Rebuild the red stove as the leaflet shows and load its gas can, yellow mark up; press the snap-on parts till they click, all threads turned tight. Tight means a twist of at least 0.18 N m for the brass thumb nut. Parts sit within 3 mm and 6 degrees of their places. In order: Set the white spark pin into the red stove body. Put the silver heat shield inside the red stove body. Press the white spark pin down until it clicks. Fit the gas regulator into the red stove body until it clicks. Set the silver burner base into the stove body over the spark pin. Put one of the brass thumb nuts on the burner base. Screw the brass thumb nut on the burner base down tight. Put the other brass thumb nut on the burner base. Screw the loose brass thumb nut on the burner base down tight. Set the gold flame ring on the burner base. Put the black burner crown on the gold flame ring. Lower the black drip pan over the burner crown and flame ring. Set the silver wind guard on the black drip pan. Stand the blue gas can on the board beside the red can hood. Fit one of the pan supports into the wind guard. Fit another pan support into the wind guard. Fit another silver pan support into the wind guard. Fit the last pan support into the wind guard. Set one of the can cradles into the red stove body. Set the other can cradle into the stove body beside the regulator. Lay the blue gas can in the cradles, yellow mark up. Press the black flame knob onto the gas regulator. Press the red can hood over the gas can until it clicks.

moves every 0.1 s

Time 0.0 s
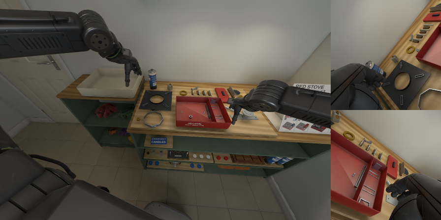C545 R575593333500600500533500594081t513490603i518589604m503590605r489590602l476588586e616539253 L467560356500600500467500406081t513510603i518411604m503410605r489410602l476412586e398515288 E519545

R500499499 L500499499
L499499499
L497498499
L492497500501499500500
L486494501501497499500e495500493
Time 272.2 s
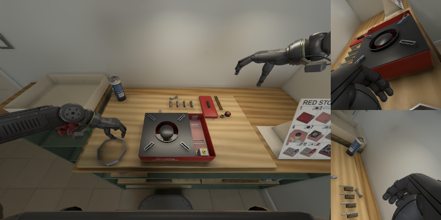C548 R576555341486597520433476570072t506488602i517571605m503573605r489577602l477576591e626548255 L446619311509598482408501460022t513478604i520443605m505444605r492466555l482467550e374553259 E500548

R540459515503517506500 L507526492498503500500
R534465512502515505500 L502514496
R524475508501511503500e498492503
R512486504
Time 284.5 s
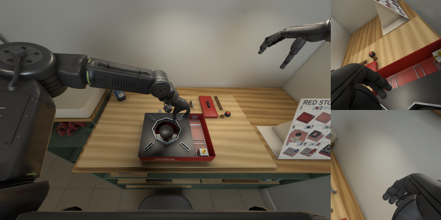C548 R590542346484595526450470581071t506488602i517571605m503573605r489577602l477576591e625545255 L516600326494599491405492470039t512486606i520432608m505437607r492468567l483469555e427534305 E500548

Lm498478498r498450528l493447527
Li499493498r500461508l494456509
Lm500494498r501481498l499477497
Lt500501500m500498499l500489495
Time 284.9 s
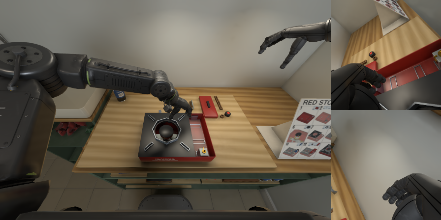C548 R590542346484595526450470581071t506488602i517571605m503573605r489577602l477576591e625545255 L516600326494599491405492470081t513510603i517411604m503411606r489414603l476419589e427534305 E500548

Lr500496499
L492496502499497499500
L481490509496492498500e485498495
L467482517493486496500
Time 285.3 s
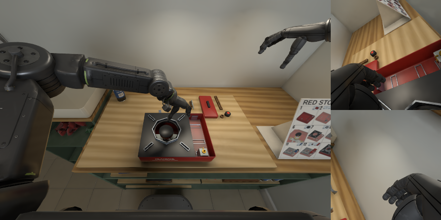C548 R590542346484595526450469581071t506488602i517571605m503573605r489577602l477576591e625545255 L514599327495599490406492467081t513510603i518411604m503411605r490410602l476412586e424533305 E500548

L455475525490481494500
L446471529489477493500
L443469531489476492500e457504479
L441470532489475491500e460502477
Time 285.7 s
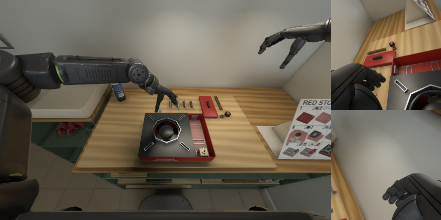C548 R590542346484595526450469581071t506488602i517571605m503573605r489577602l477576591e625545255 L498590336507597478416494446081t513510603i518411604m503411605r490410602l476412586e410534299 E500548

L441471532489475490500
L439476532490474489500
L437484533491475489500
L436491533493475488500e472513479
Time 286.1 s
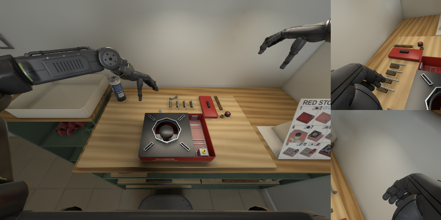C548 R590542346484595526450469581071t506488602i517571605m503573605r489577602l477576591e625545255 L481582346524593471433495426081t513510603i518411604m503411605r490410602l476412586e397537290 E500548

L435496533493475488500
L435499533494475487500
L436501533495475487500
L436501533497475486500
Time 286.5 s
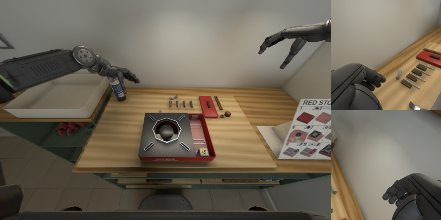C548 R590542346484595526450469581071t506488602i517571605m503573605r489577602l477576591e625545255 L457581360549584476460496408081t513510603i518411604m503411605r490410602l476412586e390542284 E500548

L436502532497474486500e488512488
L436505532498474486500
L437509531499474486500
L438514531501475486500
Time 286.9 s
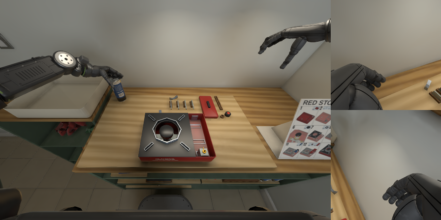C548 R590542346484595526450469581071t506488602i517571605m503573605r489577602l477576591e625545255 L436582372568573491489498401081t513510603i518411604m503411605r490410602l476412586e386547280 E500548

L439518530502475486500
L440521530503475486500
L441522530504474486500
L446523529504475488500e507533507
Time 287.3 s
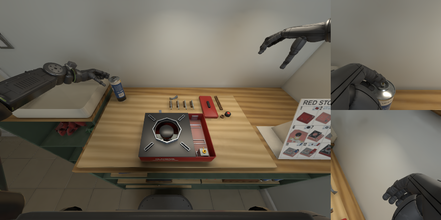C548 R590542346484595526450470581071t506488602i517571605m503573605r489577602l477576591e625545255 L416588384579560514518499402081t513510603i518411604m503411605r490410602l476412586e385555280 E500548

L456523527504478489500e511535510
L474522523504483492500e513532512
L497520518502490495500e514523512
L510514512
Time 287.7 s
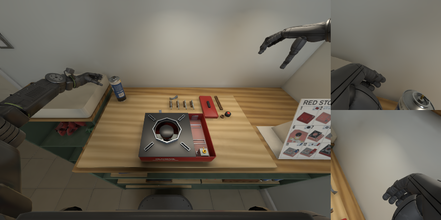C548 R590542346484595526450470581071t506488602i517571605m503573605r489577602l477576591e626545255 L405595393580551533539500408081t513510603i518411604m503411605r490410602l476412586e389566283 E500548

L511508505
hold
L502500499
hold
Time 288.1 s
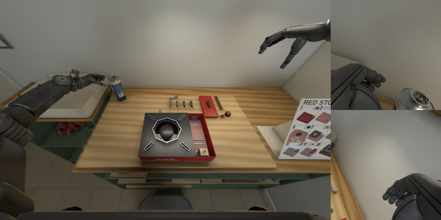C548 R590542346484595526450470581071t506488602i517571605m503573605r489577602l477576591e625545255 L407597394579550534540500408081t513510603i518411604m503411605r490410602l476412586e390567284 E500548

hold
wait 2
L501499499
L502498499
hold
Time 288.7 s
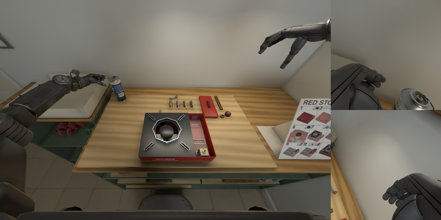C548 R590542346484595526450470581071t506488602i517571605m503573605r489577602l477576591e625545255 L407597395579551534540500408081t513510603i518411604m503411605r490410602l476412586e390567284 E500548

hold
hold
L506503501
L512507503501500500500
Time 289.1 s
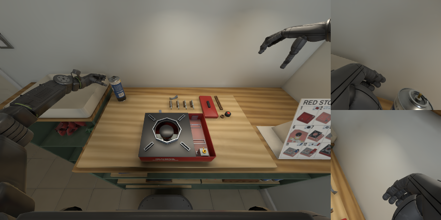C548 R590542346484595526450470581071t506488602i517571605m503573605r489577602l477576591e625545255 L409597395579550534540500408081t513510603i518411604m503411605r490410602l476412586e390567284 E500548

L517510505
L519511506
L519510507
L518510506
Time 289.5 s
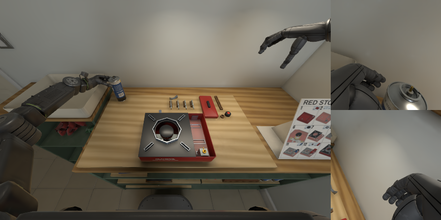C548 R590542346484595526450470581071t506488602i517571605m503573605r489577602l477576591e625545255 L415601398579550534539500408081t513510603i518411604m503411605r490410602l476412586e393569286 E500548

L517510506
L515509505
L511506503
L506502501
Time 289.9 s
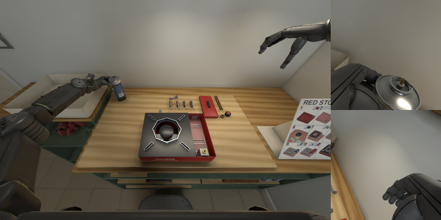C548 R590542346484595526450470581071t506488602i517571605m503573605r489577602l477576591e625545255 L419604399579550534540500408081t513510603i518411604m503411605r490410602l476412586e396571289 E500548

hold
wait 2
Lt500498501i500502501m500503500r500503500l500502501
Lt500496501i500505501m500505500r500505500l500503502
Lt500495501
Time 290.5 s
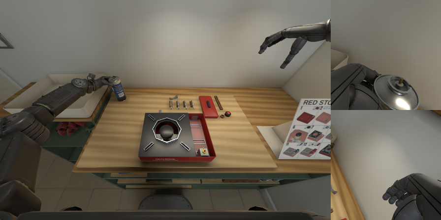C548 R590542346484595526450470581071t506488602i517571605m503573605r489577602l477576591e625545255 L420604400579550534540500408081t513510604i518412604m503412605r490412602l476413587e396571289 E500548

Lt500495501i500506501m500505500r500504500
Li500505500m500505500r500505500l501503502
Li500505500m500505500l501504502
Lt500503500i500504500m500505500r500505500
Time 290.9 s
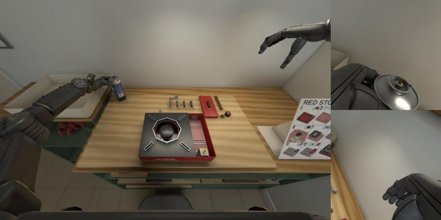C548 R590542346484595526450470581071t506488602i517571605m503573605r489577602l477576591e625545255 L420604400579550534540500408073t513505604i517420606m503419605r490419602l477417589e396571289 E500548

Li500504500m500505500r500505500l500503501
Li500504500m500505500r500505500l500504502
Li500499500m500505500r500505500
Lt500495501i500502500m500501500r500505500l500505502
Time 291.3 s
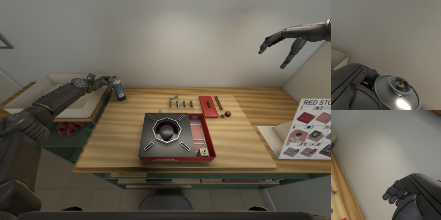C548 R590542346484595526450470581071t506488602i517571605m503573605r489577602l477576591e625545255 L420604400579550534540500408072t513508604i517423605m503424605r490424602l477421590e396571289 E500548

Lt500482503i500508501m500503500
Lt500470502i500515500m500506499
Lt501470501i500515500m500507500
Lt501472499i500516499m500510499r500505500l500502500
Li500517499
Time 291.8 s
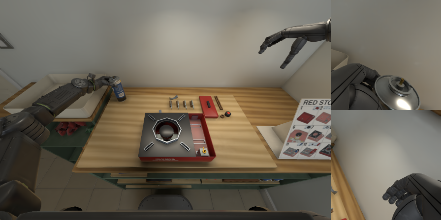C548 R590542346484595526450470581071t506488602i517571605m503573605r489577602l477576591e625545255 L420604400579550534540500408062t513499606i518425606m503424605r490426602l477426592e396571289 E500548

hold
Lr500505500
Li499516499
hold
hold
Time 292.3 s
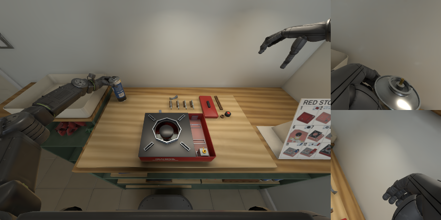C548 R590542346484595526450470581071t506488602i517571605m503573605r489577602l477576591e625545255 L420604400579550534540500408061t513499606i517426606m503425605r489427602l477427592e396571289 E500548

hold
hold
L499500499
hold
Lt499473499
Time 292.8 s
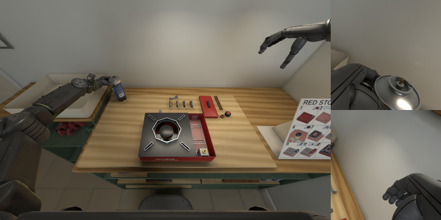C548 R590542346484595526450469581071t506488602i517571605m503573605r489577602l477576591e625545255 L420604400579550534540501408061t514499606i517426606m503425605r489428602l477427592e396571289 E500548

hold
hold
L499490498
L499480498t497473499r501505499
L500468498
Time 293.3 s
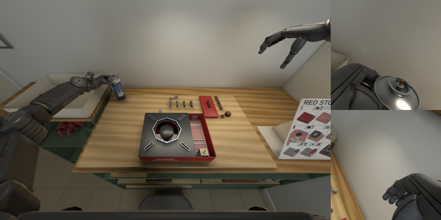C548 R590542346484595526450470581071t506488602i517571605m503573605r489577602l477576591e625545255 L420601399579550534540500408061t511499606i517426606m503425605r489427602l477427592e395570288 E500548

L502461497500502499500
L506449496500504499500e496473501
L511441495500507499500t502473499e498469501
L523442490500508500500
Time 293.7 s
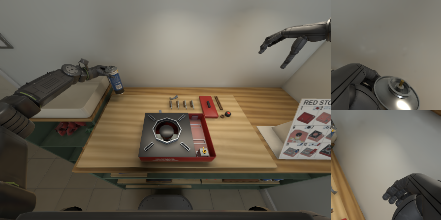C548 R590542346484595526450470581071t506488602i517571605m503573605r489577602l477576591e625545255 L422584399581550530535500406061t511499606i517426606m503425605r490427602l477427592e393561288 E500548

L536452485500509500500
L550469479500509500500
L558484476501509500500t503473500
L563493474501509500500
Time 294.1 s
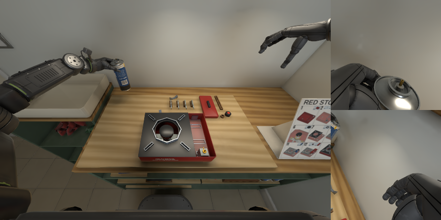C548 R590541346484595526450470581071t506488602i517571605m503573605r489577602l477576591e625545255 L439574392584550522525500403061t512499606i517426606m503425605r490427602l477427592e391553286 E500548

L565497474500509500500e503485502
L565498474500509500500
L565499473500508500500
L564499473500508500500
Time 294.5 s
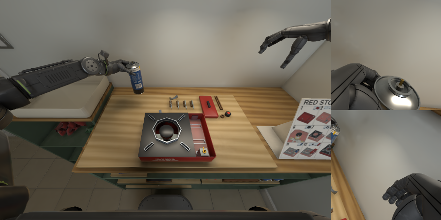C548 R590542346484595526450470581071t506488602i517571605m503573605r489577602l477576591e625545255 L461574383585550514516500401061t512500606i517426606m503425605r490428602l477427592e392548287 E500548

L564498473500508500500
L564498474500509500500e523471515
L565498474500509499500e531463517
L565498473500508500500e540453518
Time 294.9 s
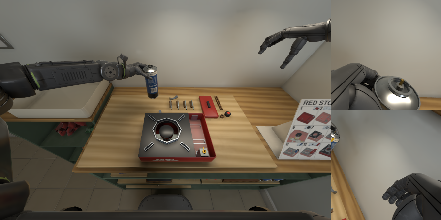C548 R590542346484595526450470581071t506488602i517571605m503573605r489577602l477576591e625545255 L484575375587550505506500400061t512500606i517426606m503425605r490428602l477427592e399538292 E500548

L564499473500508500500e552448516
L564499473500508500500e558451513
L563499473500508500500
L563499473500507500500
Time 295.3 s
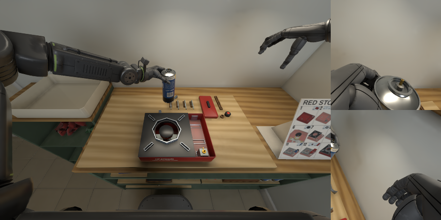C548 R590542346484595526450470581071t506488602i517571605m503573605r489577602l477576591e625545255 L506575366587550497496501400061t512500606i517426606m503425605r490428602l477427592e418520296 E500548

L562498474500507500500e551483509
L562498474500508500500e546492509
L563499474500508500500e543499508
L563499473500508500500
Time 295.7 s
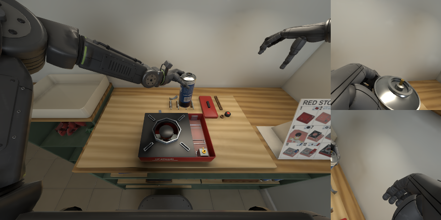C548 R590542346484595526450470581071t506488602i517571605m503573605r489577602l477576591e625545255 L528575357586550489487500401061t512500606i517426606m503425605r490428602l477427592e435515299 E500548

L563498473500508500500
L563498473500508500500
L563499474500508500500
L563502474500508500500e542516506
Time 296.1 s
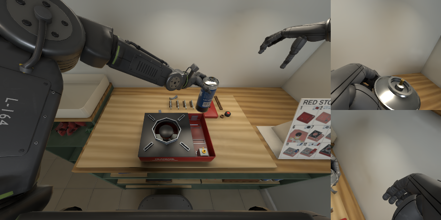C548 R589542346484595526450470581071t506488602i517571605m503573605r489577602l477576591e625545255 L550575348584550481478500403061t512500606i517426606m503425605r490428602l477427592e451515300 E500548

L560509476500508499500e536527510
L549525480500509499500e527542516
L535542485500509499500e517557520
L520550491500507500500e507564521
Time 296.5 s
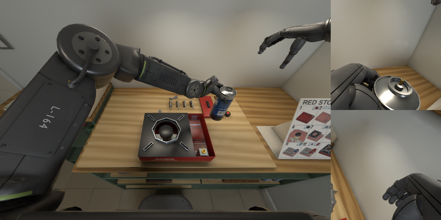C548 R589542346484595526450470581071t506488602i517571605m503573605r489577602l477576591e624545255 L567584342582550472467500405061t513500606i517426606m503425605r490428602l477427592e461527304 E500548

L510551495500506500500
L503543497
L499535498
L499521498
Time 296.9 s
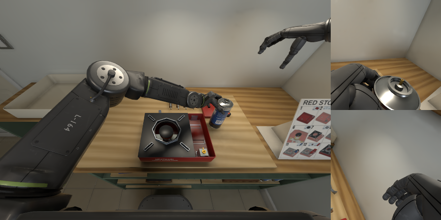C548 R589542346484595526450470581071t506488602i517571605m503573605r489577602l477576591e625545255 L569599340581550468463500407061t513500606i517426606m503425605r490428602l477427592e462545308 E500548

hold
hold
L498499499
Lt502473500m501508499r500505501
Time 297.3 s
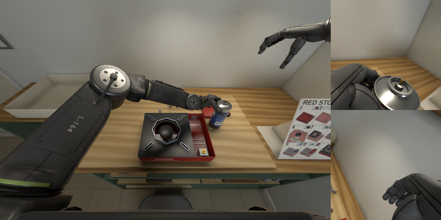C548 R589542346484595526450469581071t506488602i517571605m503573605r489577602l477576591e625545255 L569601341581550468464500407061t513500606i517426606m503425605r490428602l477427592e462547309 E500548

hold
hold
hold
L498498499
hold
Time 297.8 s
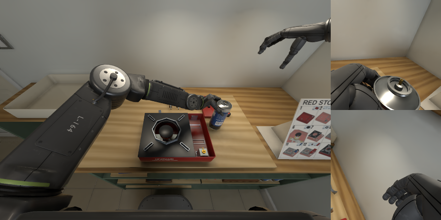C548 R589542346484595526450470581071t506488602i517571605m503573605r489577602l477576591e625545255 L569601341581550468464500407061t513500606i517426606m503425605r489428603l477427592e462547309 E500548

hold
L500501496502500501500
L502504494504500502500
L502507494
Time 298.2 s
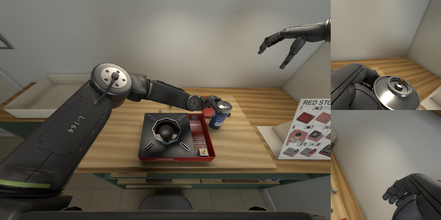C548 R589542346484595526450470581071t506488602i517571605m503573605r489577602l477576591e625545255 L569602340580552470464502407061t513500606i517426606m503425605r489428603l477427592e463546308 E500548

L501508496e505508500
L499506497e500510501
hold
hold
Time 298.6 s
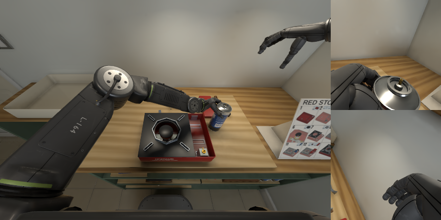C548 R589542346484595526450470581071t506488602i517571605m503573605r489577602l477576591e625545255 L569604339580553470464502407061t514500606i517426606m503425605r489428603l477427592e464548308 E500548

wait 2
L499499499t500480500i500512499m500506499r500503500
Lt500493501i500504500m500502500r500501500
Lt500501500i500499500m500499500r500499500
Lt500501500i500499500m500498500r500498500l500498500
Lt500501500i500498500m500498500r500498500
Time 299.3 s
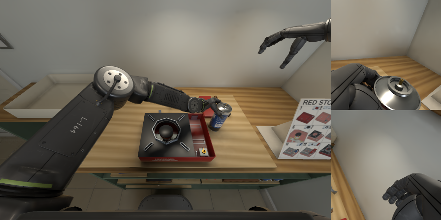C548 R589542346484595526450469581071t506488602i517571605m503573605r489577602l477576591e625545255 L569604340580553470464502407065t514502606i517425606m503425605r489427603l477427592e464548308 E500548

Lt500501500i500498500m500497500r500497500l500498500
Lt500504499i500493500m500493500r500493500l500494498
Lt500505499i500490500m500487500r500485500l500489495
Lt499506498i500491499
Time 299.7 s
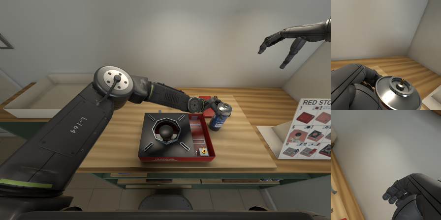C548 R589542346484595526450470581071t506488602i517571605m503573605r489577602l477576591e625545255 L569604340580553470464502407072t513504605i517419606m503419605r489422603l477422591e464548308 E500548

Li500494499r500491499l500493496
Lt499503499l500495497
hold
Lt500502500
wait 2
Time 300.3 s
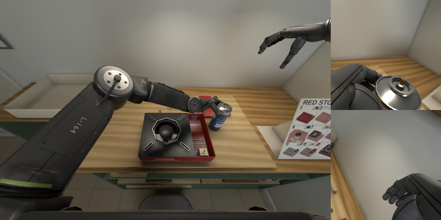C548 R589542346484595526450470581071t506488602i517571605m503573605r489577602l477576591e625545255 L569604340580553470464502407081t512511603i517411604m503410605r489410602l477414587e464548308 E500548

hold
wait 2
L491494501
L484489504
L477484507
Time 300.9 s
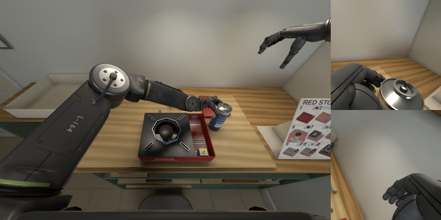C548 R589542346484595526450469581071t506488602i517571605m503573605r489577602l477576591e624545255 L566602341580553470464502407081t513511603i517411604m503410605r489410602l477414587e461547309 E500548

L475483508
L474483507
L473482507501500501500
L467482505502500503500
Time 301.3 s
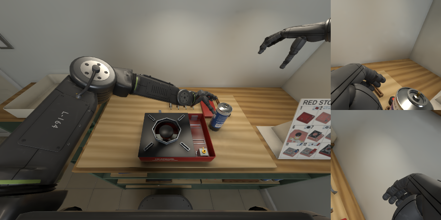C548 R589542346484595526450469581071t506488602i517571605m503573605r489577602l477576591e625545255 L558597344579553471464503407081t513511603i517411604m503410605r489410602l477413586e453543309 E500548

L460481503504500505500
L450478501506500507500
L442476500507500508500
L437474499508501509500
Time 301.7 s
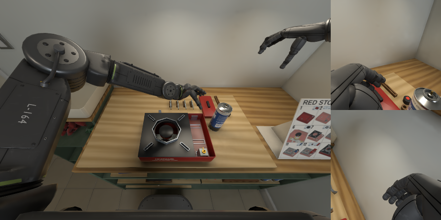C548 R589542346484595526450469581071t506488602i517571605m503573605r489577602l477576591e625545255 L541590345575561475464506407081t513511603i517411604m503410605r489410602l477413586e442531307 E500548

L436474498508501510500
L435474498509501510500
L435475499509500510500
L435475499508500510500
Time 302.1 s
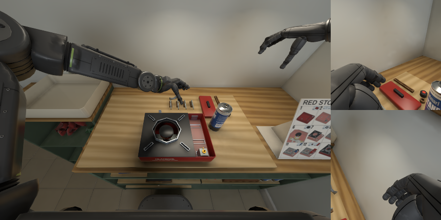C548 R590542346484595526450469581071t506488602i517571605m503573605r489577602l477576591e625545255 L519582345568572482463512408081t513511603i517411604m503410605r489410602l477413586e427518299 E500548

L435475499508500511500
L435475499508501511500
L435474499509501511500
L435475499509501510500
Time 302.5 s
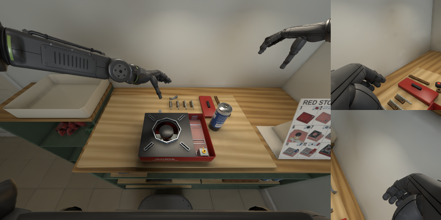C548 R590542346484595526450469581071t506488602i517571605m503573605r489577602l477576591e625545255 L497573346558581490461517409081t513511603i517411604m503410605r489410602l477413586e411512287 E500548

L435475498509501510500e450509465
L435475498508500510500e448522467
L435475499508500511500e449532468
L435475500508500511500e453539470
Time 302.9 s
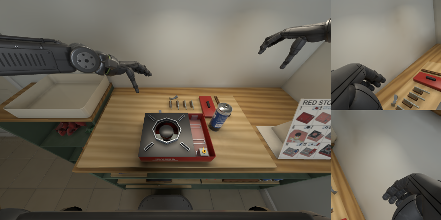C548 R590542346484595526450469581071t506488602i517571605m503573605r489577602l477576591e625545255 L475565346548587498458521412081t513511603i517411604m503410605r489410602l477413586e394517275 E500548

L434476500509500511500e459540471
L433476500509500511500
L433476500509499511500
L435475499509500510500
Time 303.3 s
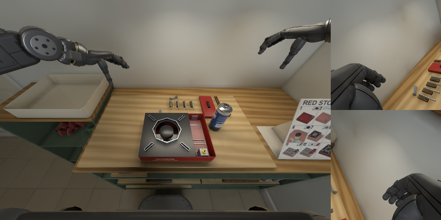C548 R590542346484595526450470581071t506488602i517571605m503573605r489577602l477576591e625545255 L453557346537592508456525414081t513511603i517411604m503410605r489410602l477413586e381529265 E500548

L435475499508500510500
L436476499508500510500
L435476499508500511500e491509481
L436476499509500511500
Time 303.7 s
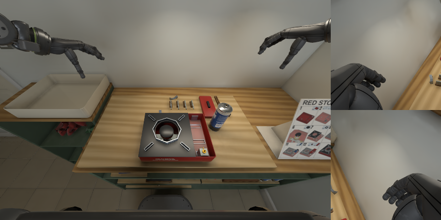C548 R590542346484595526450470581071t506488602i517571605m503573605r489577602l477576591e625545255 L430549347527595517453528417081t513511603i517411604m503410605r489410602l477413586e376535257 E500548

L437476499508500510500
L445479499507500509500
L455483499506500507500
L472490499504500505500
